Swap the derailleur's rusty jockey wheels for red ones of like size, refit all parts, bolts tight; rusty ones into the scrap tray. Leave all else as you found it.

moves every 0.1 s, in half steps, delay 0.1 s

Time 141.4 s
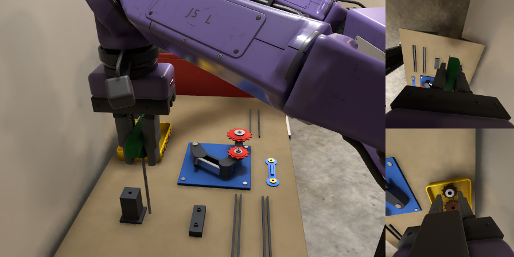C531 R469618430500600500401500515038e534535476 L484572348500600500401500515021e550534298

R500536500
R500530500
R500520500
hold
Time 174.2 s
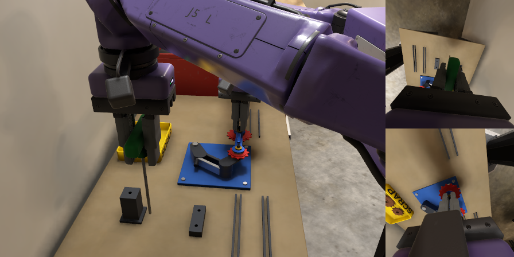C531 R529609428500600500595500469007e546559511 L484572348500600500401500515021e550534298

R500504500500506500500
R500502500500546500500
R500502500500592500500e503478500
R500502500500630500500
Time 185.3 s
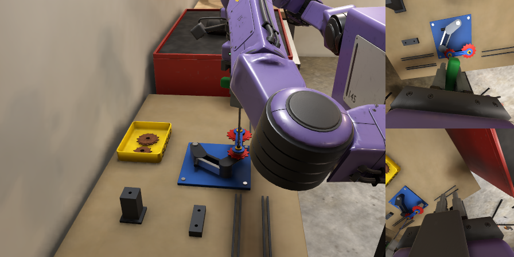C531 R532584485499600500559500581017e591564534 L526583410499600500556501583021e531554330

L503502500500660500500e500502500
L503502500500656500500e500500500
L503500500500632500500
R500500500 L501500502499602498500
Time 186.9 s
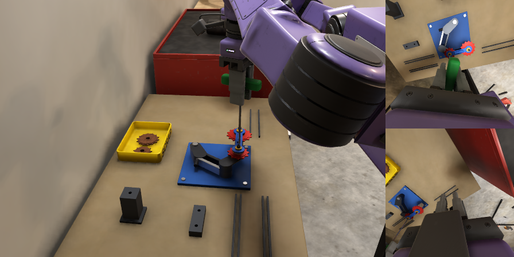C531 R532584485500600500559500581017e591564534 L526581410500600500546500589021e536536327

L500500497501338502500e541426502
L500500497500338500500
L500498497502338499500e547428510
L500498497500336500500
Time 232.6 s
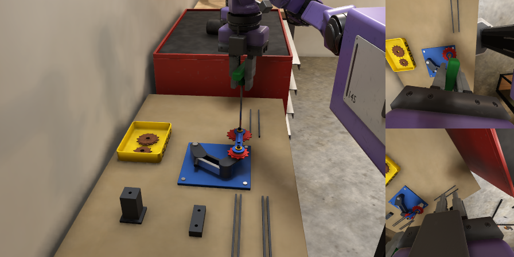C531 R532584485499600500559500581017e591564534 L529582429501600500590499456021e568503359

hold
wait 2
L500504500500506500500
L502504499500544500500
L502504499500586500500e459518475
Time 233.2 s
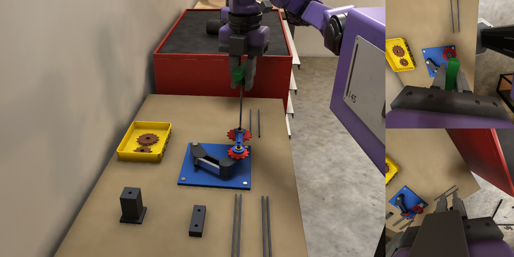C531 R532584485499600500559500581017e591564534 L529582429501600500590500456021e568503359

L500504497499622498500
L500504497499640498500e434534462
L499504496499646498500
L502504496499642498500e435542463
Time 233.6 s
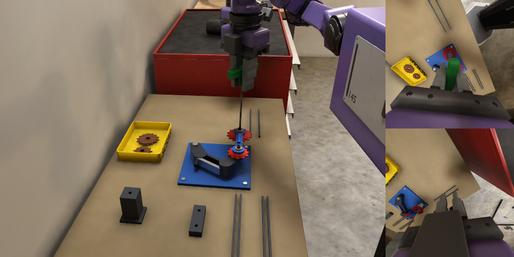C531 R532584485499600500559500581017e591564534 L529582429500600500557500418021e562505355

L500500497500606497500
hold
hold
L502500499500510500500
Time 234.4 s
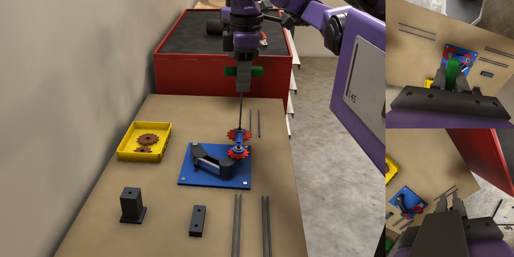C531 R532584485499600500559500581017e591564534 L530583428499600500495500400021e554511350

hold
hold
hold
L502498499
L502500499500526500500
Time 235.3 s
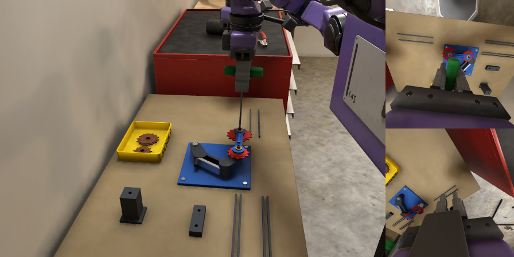C531 R532584485499600500559500581017e591564534 L530583428499600499469499405021e551513349

L498502497500660497500
L499502498500660497500e445576483
L497502500500662497500
L498502501500662497500e454582492
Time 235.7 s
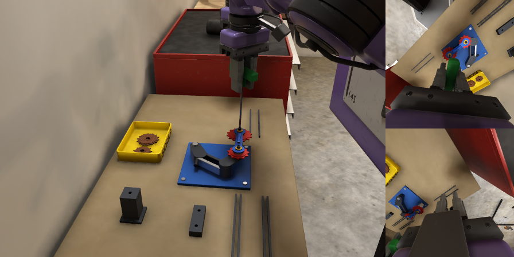C531 R532584485499600500559500581017e591564534 L529583428499600499409499458021e543523346

L498500501502662499500
L498500501502662499500e463584500
L498500501502662499500
L500500503502660499500e472584509
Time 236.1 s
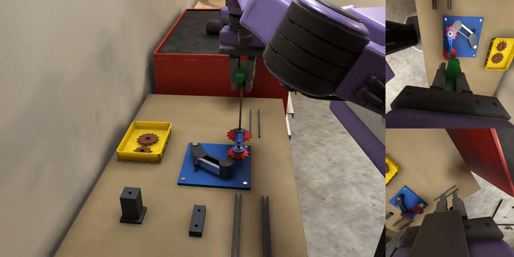C531 R532584485500600500559500581017e591564534 L529583428499600499408500540021e537534345

L500500503502660499500
L501500502502660499500e480588513
L501500502502662499500
L501502502503662498500
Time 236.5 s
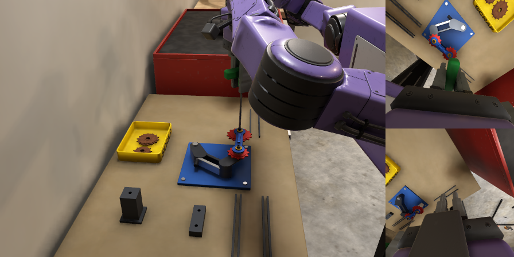C531 R532584485500600500559500581017e591564534 L529583428499600499469500595021e533546347

L501502502500662497500e495556516
L501502502500662497500e498532507
L501502502500662497500e499516506
L503502500500662497500e500500500
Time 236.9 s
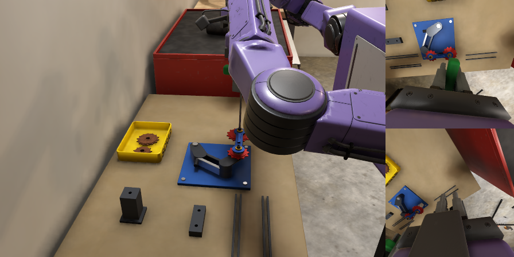C531 R532584485500600500559500581017e591564534 L529583428500600500560500580021e531556349

L503500500500662497500e500500500
L503500500502662499500e500500500
L503500500499662498500
L503500500499646498500
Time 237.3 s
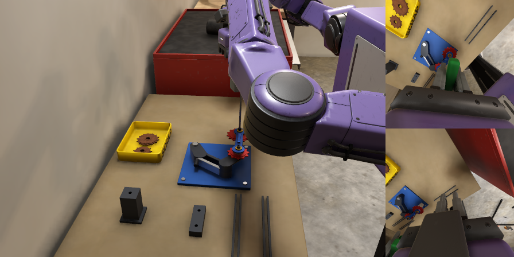C531 R532584485500600500559500581017e591564534 L529583429500600500598500518021e531556349

L503500500500620500500
L503496500502584499500
L502490499502548499500
L502486499502498499500
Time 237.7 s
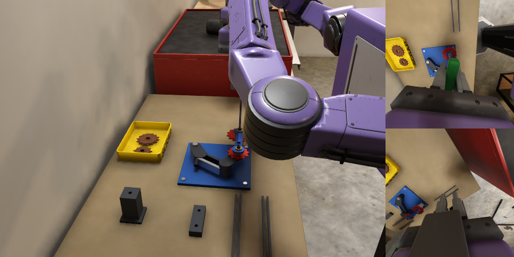C531 R532584485500600500559500581017e591564534 L529583429500600499588499452021e532559351

L501486502502436499500e500468487
L500492500500386500500e501454482
L498498501500356500500
L497500500500344500500
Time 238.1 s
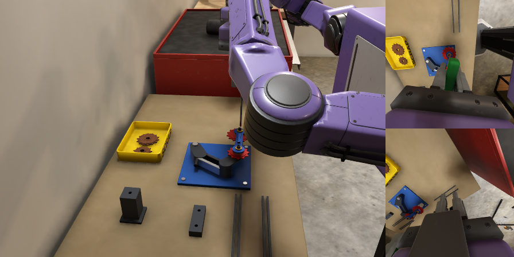C531 R532583485499600500559500581017e591564534 L529582429501600500594499467021e532556350

L497500500500340500500e512424479
L497498500501338502500
L499498498501338502500e519426481
L499498498500338500500
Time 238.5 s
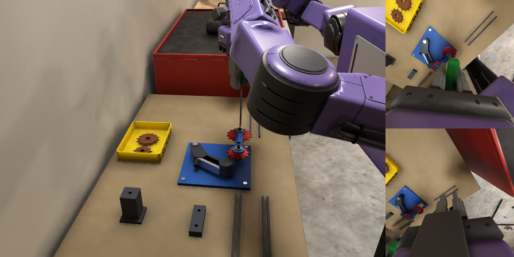C531 R532584485500600500559500581017e591564534 L529582429501600500588499547021e533545347

L498500497500338500500e526426488
L498500497500338500500
L500498497500338500500e536424495
L500498497500338500500
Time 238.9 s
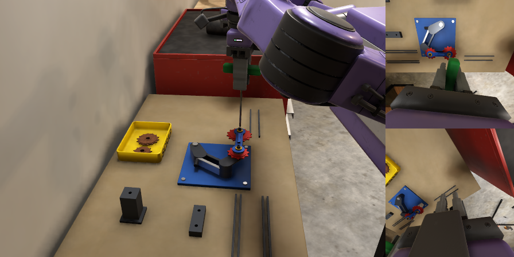C531 R532584485500600500559500581017e591564534 L529582429500600501523499597021e537534345

L500498497500338500500e545428504
L500498497500336500500
L500498497500336500500e552432513
L502498499500336500500
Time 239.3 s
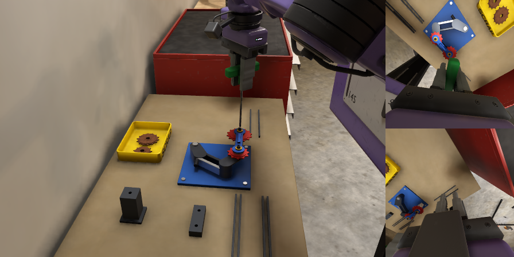C531 R532584485500600500559500581017e591564534 L529582428500600500441500581021e543522345

L502500499500338500500e558438524
L502500499500338500500
L502498499500338500500e557450527
L502498499498338501500
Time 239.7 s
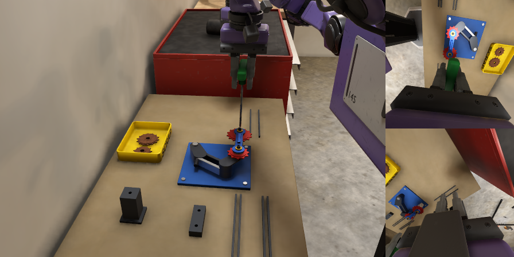C531 R532584485500600500559500581017e591564534 L529582428500600500400500509021e552512349

L500498500500338500500e559462533
L500500500500338500500
L501500502500338500500e547476530
L501498502500338500500e531484522
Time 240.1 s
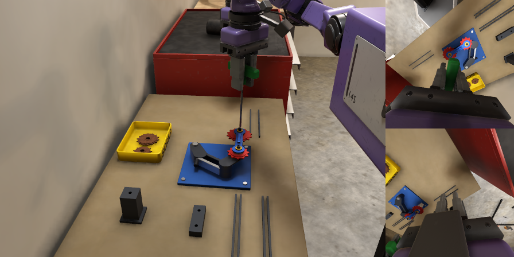C531 R532584485500600500559500581017e591564534 L529582428500600499428500431021e562505354

L501498502500338500500e513494510
L498498501500338500500e502498503
L498500501500338500500e501500502
L498500501500338500500e504500505
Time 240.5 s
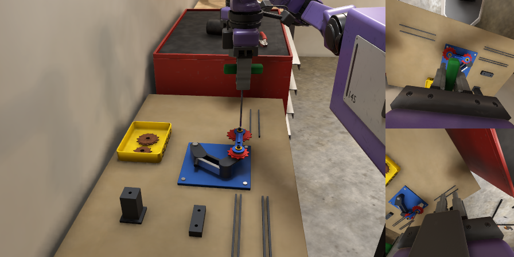C531 R532584485500600500559500581017e591564534 L530582428501600500504500400021e566503357

L498500501498336501500e522492516
L500500500498362501500
L500500500500408500500
L500498500501452502500
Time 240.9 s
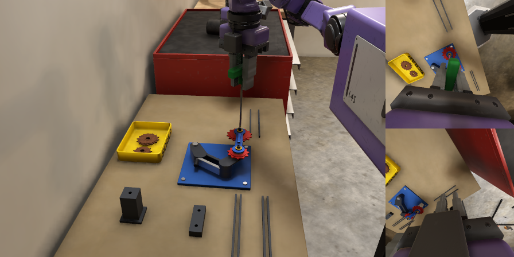C531 R532584485500600500559500581017e591564534 L529582429501600500577499436021e568503358

hold
hold
hold
hold
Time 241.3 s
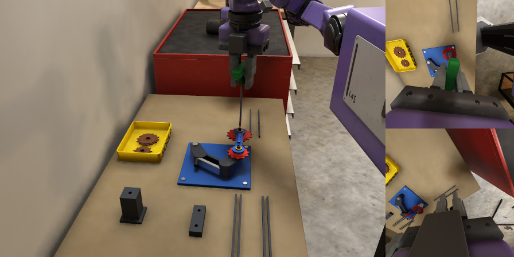C531 R532584485500600500559500581017e591564534 L529582429500600500589500454021e570502360

L500504500
L502506499
L502508499
L502508499
L500506500
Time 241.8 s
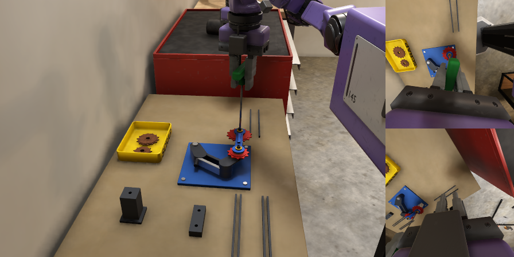C531 R532584485500600500559500581017e591564534 L529582429500600500589500454021e570502360

L500506500
hold
hold
hold
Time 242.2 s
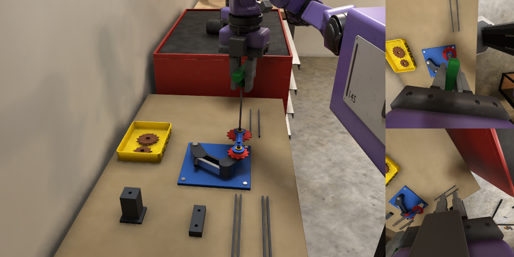C531 R532584485500600500559500581017e591564534 L529583429500600500589500454021e570502360

L502500499499544498500
L502500499499590498500e455518473
L502500499499630498500
L500500497500646497500
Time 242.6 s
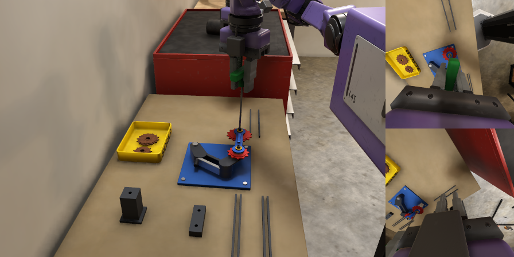C531 R532584485499600500559500581017e591564534 L529583429499600499575500434021e568503359

L500500497500652497500e428540456
L500500497500654497500
L500500497500654497500
L500500497500654497500e433556467
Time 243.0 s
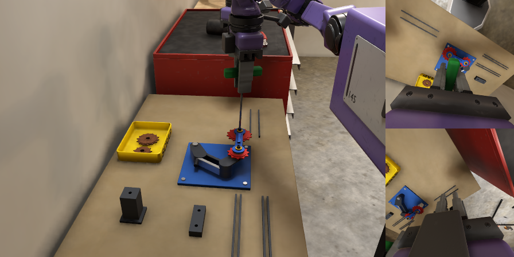C531 R532584485499600500559500581017e591564534 L529583428499600499505499400021e558508353

L499500498500656497500
L499500498499656498500e438564474
L499500498499656498500
L499500498500654500500e446568481
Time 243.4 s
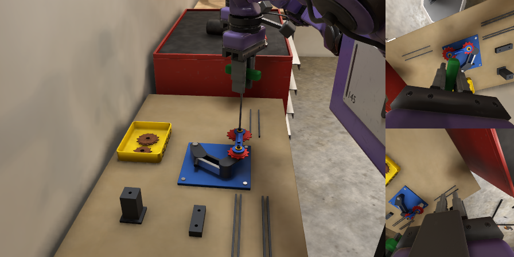C531 R532584485499600500559500581017e591564534 L529583428499600499431499428021e549516348

L499500498502654499500
L500500500502656499500e453572487
L498500501502656499500e457576492
L498500501500656500500
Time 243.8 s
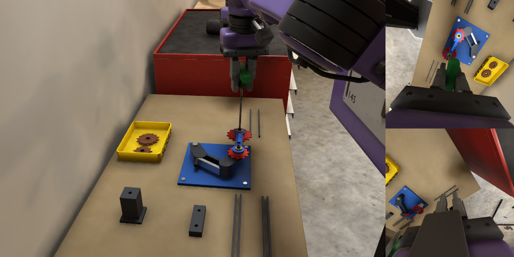C531 R532584485500600500559500581017e591564534 L529584428499600500400499501021e541526345

L498500501500656500500e464578499
L501500502502656499500
L501500502502658499500e470584507
L501500502502654499500
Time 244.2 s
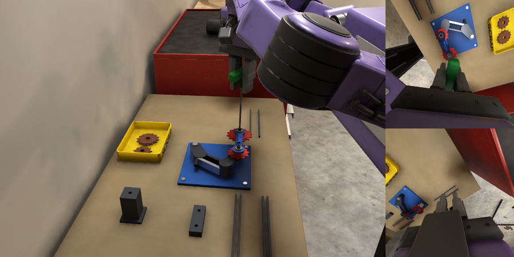C531 R532584485499600500559500581017e591564534 L529584428499600500431500573022e536537345

L501500502502638499500
L501500502502618499500e487560512
L501500502502600499500
L501500502502590499500
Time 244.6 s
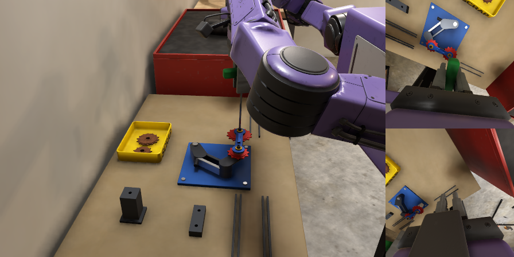C531 R532584485500600500559500581017e591564534 L529584428499600500494500600022e533547346

L501500502502574499500
L501500502502556499500e496534508
L501500502502544499500
L501500502502536499500
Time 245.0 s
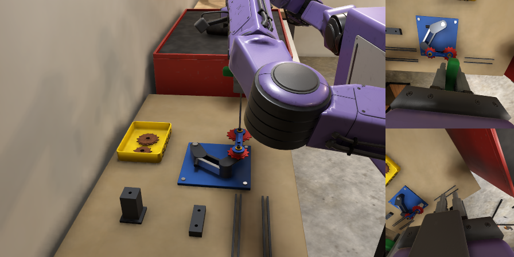C531 R532584485500600500559500581017e591564534 L529584428500600500529500596022e532552348

L501500502502534499500
L501500502502532499500
L501500502500530500500
L501500502500528500500
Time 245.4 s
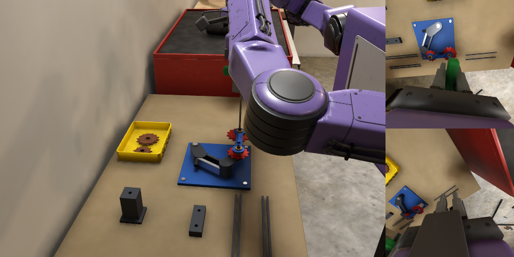C531 R532584485500600500559500581017e591564534 L529584428500600501543500590022e531555349

L501500502500526500500
L501500502502526499500
L501500502502526499500e500500500
L501500502502526499500
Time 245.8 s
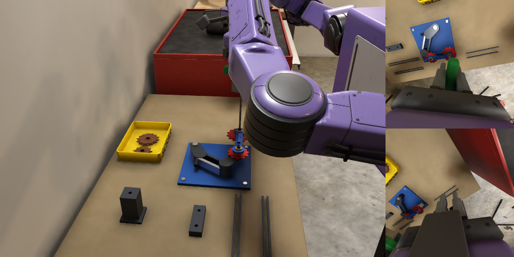C531 R532584485500600500559500581017e591564534 L529584428500600500553500585022e531556349

L501500502500536500500
L501500502500546500500e500506503
L501500502500556500500e500504503
L501500502500560500500e500498500
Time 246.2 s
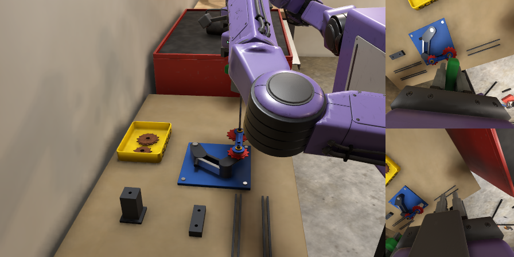C531 R532583485499600500559500581017e591564534 L529584428500600500566500575022e531556349

L501500502502562499500
L501500502500562500500e500504500
L501500502500554500500
L501500502500544500500e500500497
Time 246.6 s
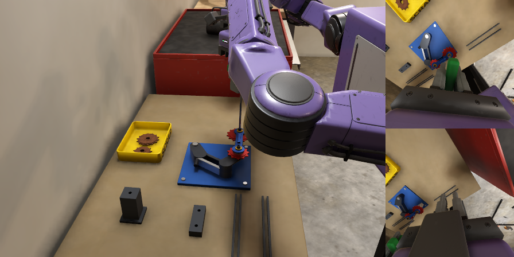C531 R532584485500600500559500581017e591564534 L529584428500600500585500553022e531556349

L501500502500534500500
L501500502502528499500
L501500502500526500500
L501500502500526500500
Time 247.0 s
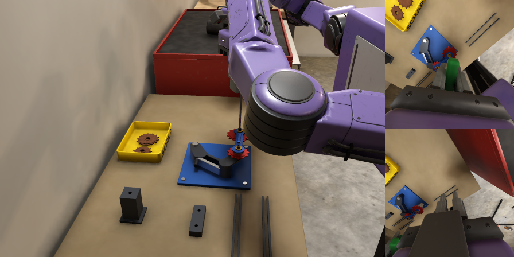C531 R532584485500600500559500581017e591564534 L529584428501600500592499540022e532555349

L501500502500526500500
L501500502502526499500
L501500502502526499500e500502503
L501500502502526499500
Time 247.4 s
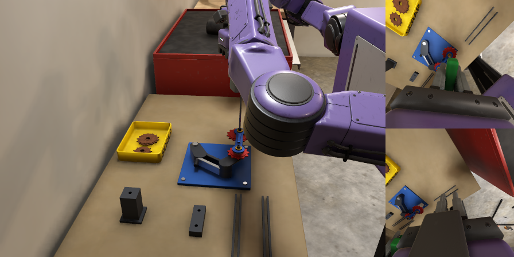C531 R532584485499600500559500581017e591564534 L529584428500600500595500531023e531556349

L501500502500526500500e500494497
L501500502500530500500
L501500502500544500500e500500500
L503500500500560500500e500502500
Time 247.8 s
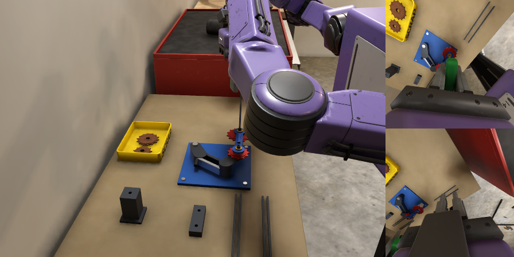C531 R532584485500600500559500581017e591564534 L529584428500600500598500521023e532555349

L503500500500574500500
L503500500500582500500e500510503
L503500500500584500500
L500500500500492500500e500500500
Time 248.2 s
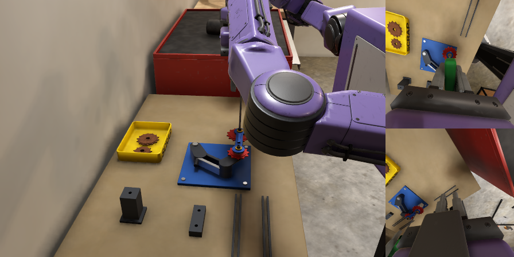C531 R532584485500600500559500581017e591564534 L529584428500600500599500488026e531556349

hold
L500498500500460500500
hold
hold
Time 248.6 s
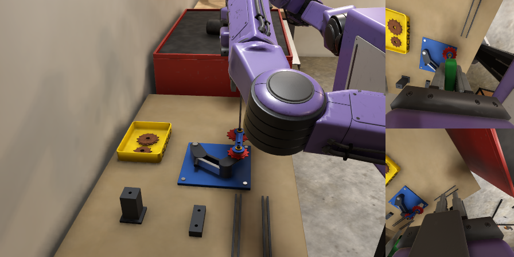C531 R532584485500600500559500581017e591564534 L529584429500600500600500497024e531555349

L502500499500482500500
L502498499500466500500
L502498499500464500500
L502496499
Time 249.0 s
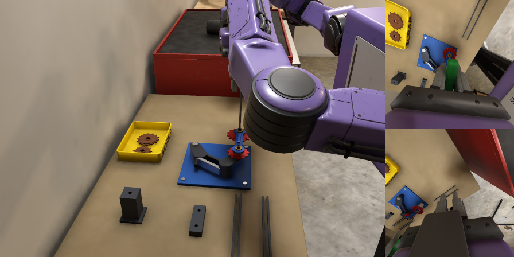C531 R532584485500600500559500581017e591564534 L529584429500600500600500509022e532554349

L502492499
L499484498500494500500
L492466493500478500500
L480452483500452500500e508448484
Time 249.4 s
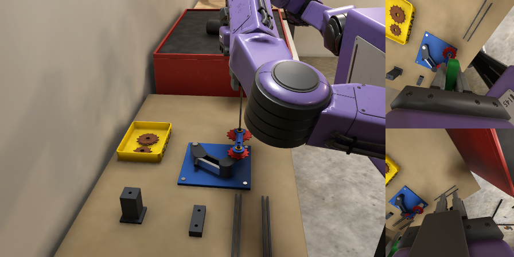C531 R532584485500600500559500581017e591564534 L529582428500600500599500517022e532552348

L455456459500414500500e509440458
L427470435500384500500e510446436
L404488414500362500500e512450422
L394500404500354500500e513458420
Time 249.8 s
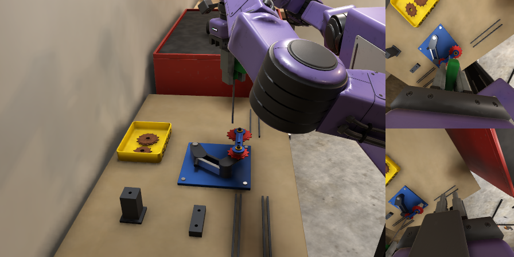C531 R533584485499600500559500581017e591564534 L522576423500600500582500557022e533544344

L389506401500352500500e516462424
L389508401500350500500e517466432
L389510401500350500500e519468441
L388510399498350501500e518470454
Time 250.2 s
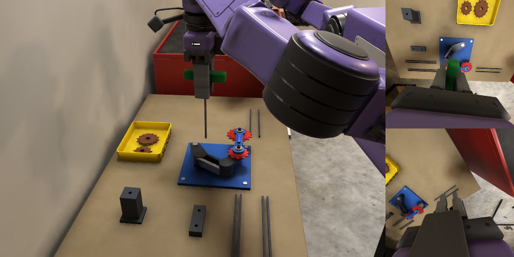C531 R532584485499600500559500581017e591564534 L506577408501600500518500598022e535538332

L388510399498350501500e517474465
L388510399498350501500e513478478
L389510401498350501500e512482486
L390510402500352503500e506488495
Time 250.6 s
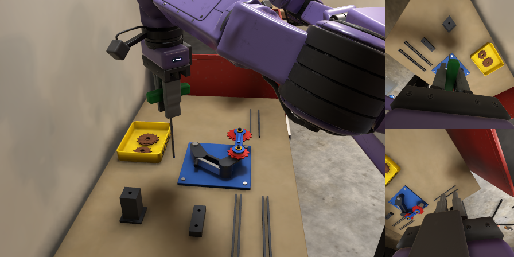C531 R532584485500600500559500581017e591564534 L489579392501600500443500582022e538534326

L399508408500368503500
L413508420500390503500
L439504445498426501500
hold
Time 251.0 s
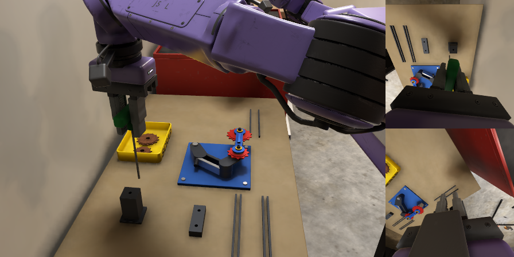C531 R532584485500600500559500581017e591564534 L472581378500600500403500523021e538532326

L487500490500482500500
hold
hold
hold
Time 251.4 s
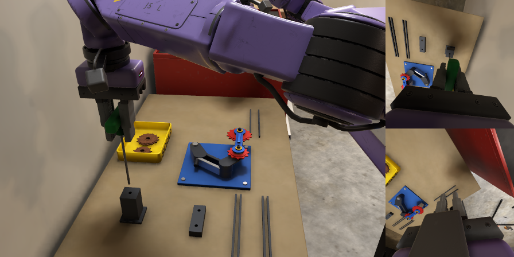C531 R532584485500600500559500581017e591564534 L471581376500600500401500515021e538532327

L500508500
L500516500
L500524500
L499526498
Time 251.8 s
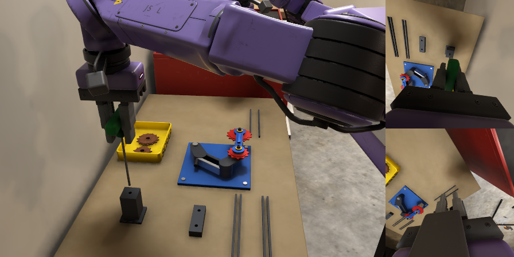C531 R532584485500600500559500581017e591564534 L471582376500600500401500515021e538533327

L499522498
L500516500
L500512500
L500510500
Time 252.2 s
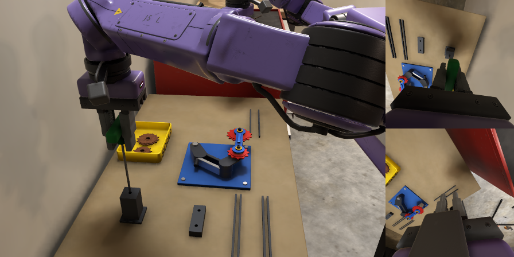C531 R532584485500600500559500581017e591564534 L471586376500600500401500515021e538534326

hold
hold
hold
hold
L503524500
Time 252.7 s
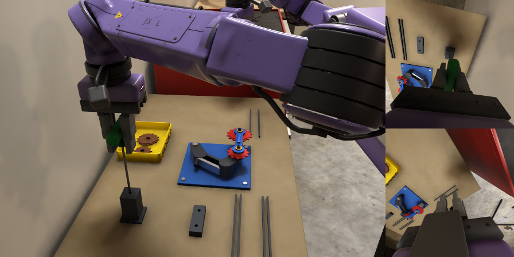C531 R532584485500600500559500581017e591564534 L470587376500600500401500515021e537534326

L503548500e493522488
L503570500e490530487
L500574500e490534487
L500558500
